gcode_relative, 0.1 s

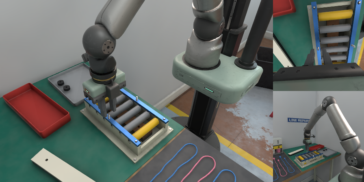R 549 5 94, 0 0 -100, -100 -1 0, 24. Base. Camera 786 392 539, -52 -57 -64, -73 68 -1

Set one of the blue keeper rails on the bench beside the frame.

G91 G1 X0.0 Y0.0 Z-7.9
